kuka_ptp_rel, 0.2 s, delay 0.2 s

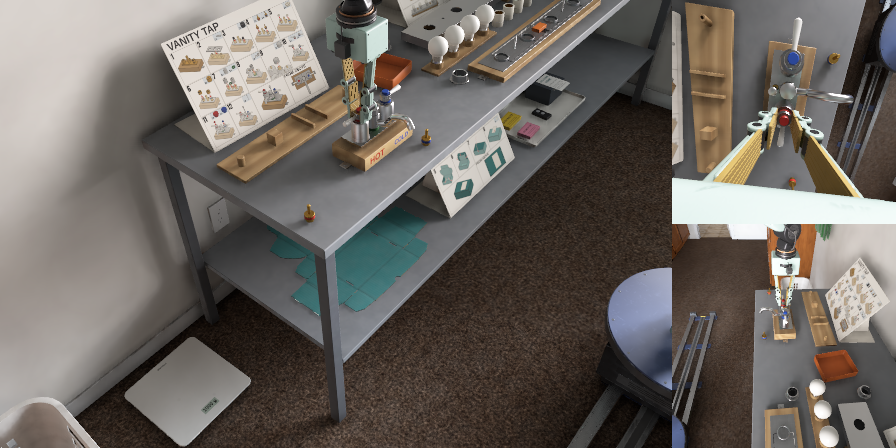R joints -31 54 73 0 53 -59, 846 491 937, 0 0 -100, -100 0 0, 26. Torso joints 151. Base. Camera -37 1519 1842, 50 -52 -69, -75 -66 -5

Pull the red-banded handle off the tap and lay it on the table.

PTP_REL {A1 0.00, A2 -0.11, A3 0.01, A4 0.00, A5 0.09, A6 0.00}
GRIP(15.6)
